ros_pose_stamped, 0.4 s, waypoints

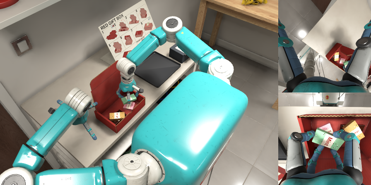R 403 -83 967, 0 0 -100, 70 72 0, 59, tips 0 -40 122, 37 0 122, 0 32 122, -11 0 121. L 385 238 1123, 37 1 -93, 93 1 37, 126, tips 0 105 99, 104 0 100, 0 -104 100, -104 0 100. Base. Camera -148 447 1901, 43 -48 -76, -76 -65 -2
right_pose: {position: {x: 0.4027, y: -0.0828, z: 0.9672}, orientation: {x: -0.376, y: -0.927, z: 0.000, w: 0.001}}
right_gripper: {position: 0.0586}
right_thumb: {thumb_x: 0.0000, thumb_y: -0.0397, thumb_z: 0.1224}
right_index: {index_x: 0.0370, index_y: 0.0000, index_z: 0.1222}
right_middle: {middle_x: 0.0000, middle_y: 0.0323, middle_z: 0.1218}
right_ring: {ring_x: -0.0108, ring_y: 0.0000, ring_z: 0.1212}
left_pose: {position: {x: 0.3852, y: 0.2384, z: 1.1233}, orientation: {x: 0.690, y: 0.699, z: 0.136, w: 0.131}}
left_gripper: {position: 0.1261}
left_thumb: {thumb_x: 0.0000, thumb_y: 0.1048, thumb_z: 0.0991}
left_index: {index_x: 0.1040, index_y: 0.0000, index_z: 0.1003}
left_middle: {middle_x: 0.0000, middle_y: -0.1038, middle_z: 0.1005}
left_ring: {ring_x: -0.1039, ring_y: 0.0000, ring_z: 0.1003}
base: {forward: 0.0000, left: 0.0000, turn_left: 0.000}

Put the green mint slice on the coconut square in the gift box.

right_pose: {position: {x: 0.4073, y: -0.0816, z: 0.9212}, orientation: {x: -0.375, y: -0.927, z: -0.003, w: 0.000}}
right_gripper: {position: 0.0435}
right_thumb: {thumb_x: 0.0000, thumb_y: -0.0314, thumb_z: 0.1208}
right_index: {index_x: 0.0240, index_y: -0.0060, index_z: 0.1192}
right_middle: {middle_x: -0.0010, middle_y: 0.0318, middle_z: 0.1218}
right_ring: {ring_x: -0.0018, ring_y: -0.0050, ring_z: 0.1162}
left_pose: {position: {x: 0.3849, y: 0.2376, z: 1.1235}, orientation: {x: 0.690, y: 0.699, z: 0.136, w: 0.131}}
left_thumb: {thumb_x: 0.0000, thumb_y: 0.1050, thumb_z: 0.0990}
left_index: {index_x: 0.1055, index_y: 0.0000, index_z: 0.0985}
left_middle: {middle_x: 0.0000, middle_y: -0.1050, middle_z: 0.0986}
left_ring: {ring_x: -0.1051, ring_y: 0.0000, ring_z: 0.0985}
